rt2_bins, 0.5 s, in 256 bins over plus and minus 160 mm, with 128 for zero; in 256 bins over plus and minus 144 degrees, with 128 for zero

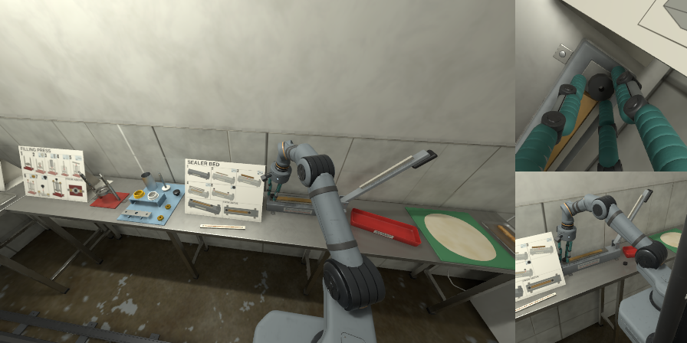R 677 179 93, 5 14 -99, 20 97 15, 35. Camera 25 180 775, 77 10 -63, 13 -99 0

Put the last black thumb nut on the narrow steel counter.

0 128 128 128 128 130 112 186
